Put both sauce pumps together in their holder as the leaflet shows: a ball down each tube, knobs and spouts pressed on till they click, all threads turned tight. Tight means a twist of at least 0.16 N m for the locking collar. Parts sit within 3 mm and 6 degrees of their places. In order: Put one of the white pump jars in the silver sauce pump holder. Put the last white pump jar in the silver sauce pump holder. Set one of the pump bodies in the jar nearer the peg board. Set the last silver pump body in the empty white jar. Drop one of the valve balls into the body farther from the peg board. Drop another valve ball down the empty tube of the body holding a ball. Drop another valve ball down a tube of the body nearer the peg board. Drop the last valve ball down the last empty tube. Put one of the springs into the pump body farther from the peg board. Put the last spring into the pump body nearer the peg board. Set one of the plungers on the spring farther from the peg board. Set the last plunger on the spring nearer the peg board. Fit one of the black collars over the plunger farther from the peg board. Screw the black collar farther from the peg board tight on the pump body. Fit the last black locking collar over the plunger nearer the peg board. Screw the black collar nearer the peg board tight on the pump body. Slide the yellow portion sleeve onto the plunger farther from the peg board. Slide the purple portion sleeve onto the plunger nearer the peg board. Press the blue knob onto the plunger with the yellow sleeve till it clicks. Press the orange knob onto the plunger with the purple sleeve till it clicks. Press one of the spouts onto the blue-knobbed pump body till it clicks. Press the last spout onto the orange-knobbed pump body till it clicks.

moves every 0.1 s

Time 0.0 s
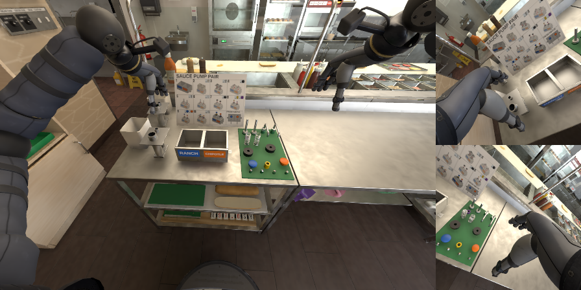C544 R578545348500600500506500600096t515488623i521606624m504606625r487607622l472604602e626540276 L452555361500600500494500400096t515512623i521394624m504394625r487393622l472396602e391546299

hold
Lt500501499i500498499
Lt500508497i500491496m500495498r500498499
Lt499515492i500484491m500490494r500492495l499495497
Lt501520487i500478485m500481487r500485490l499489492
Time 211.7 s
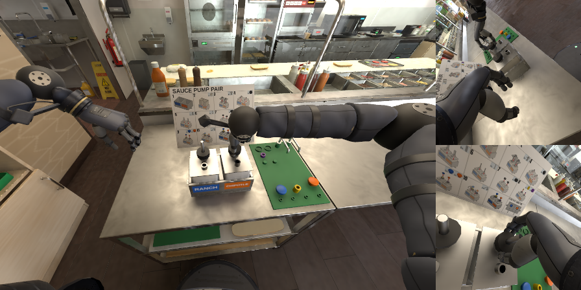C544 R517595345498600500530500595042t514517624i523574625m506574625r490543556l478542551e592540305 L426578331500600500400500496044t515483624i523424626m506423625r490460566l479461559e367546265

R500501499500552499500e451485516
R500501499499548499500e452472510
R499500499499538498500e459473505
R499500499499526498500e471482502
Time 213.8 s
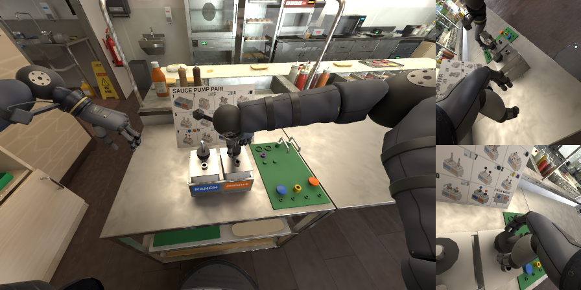C544 R517595344500600500550500586052t515513625i524580625m506581626r490540562l478540555e581526306 L426578331500600500400500496044t515483624i523424626m506423625r490460566l479461559e368546265

R501499499500449500500r500500502l501500504
R500500499500449500500r500500502e546506481
R500500500500450501500r500500502l500500501
R500500501500454501500r500500502
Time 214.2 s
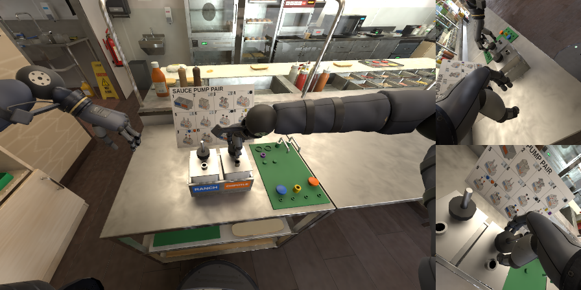C544 R517595344501600500467501594051t515513625i524580626m506579625r490540564l479539559e599529299 L426578331500600500400500496044t515483624i523424626m506423625r490460566l479461559e367546265

R501500500500458501500r500500502e522503486
R501499501500461501500
R500498501500464501500
R500500501500465501500
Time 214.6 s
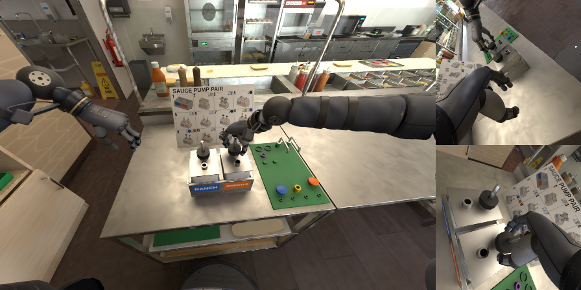C544 R517594344501600500420501560051t515513625i524580626m506580625r490540566l479539559e607531295 L426579331500600500400500496044t515483624i523424626m506423625r490460566l479461559e368546266

R500500501500464501500e504532504
R501500501500461500500e499544508
R501501500500459500500
R500501500500455500500
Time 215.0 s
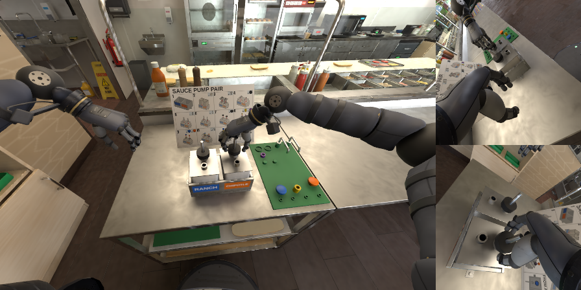C544 R517595344500600500400500505051t515513625i524580626m506580625r490540566l479539559e605546298 L426578331500600500400500496044t515483624i523424626m506423625r490460566l479461559e367546265

R499500500500451500500
R499500500500449500500e462508522
R500500500500450500500
R500499500500459499500
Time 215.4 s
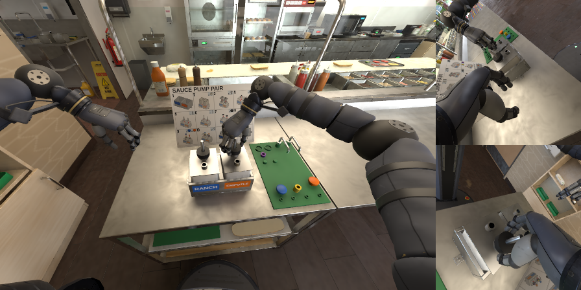C544 R517594344499600500423499436051t515513625i524580626m506580625r490540566l479539559e590551306 L426578331500600500400500496044t515483624i523424626m506423625r490460566l479461559e368546265

R500500500500471499500
R500500500500485499500
R500500500500495499500
Re499495500
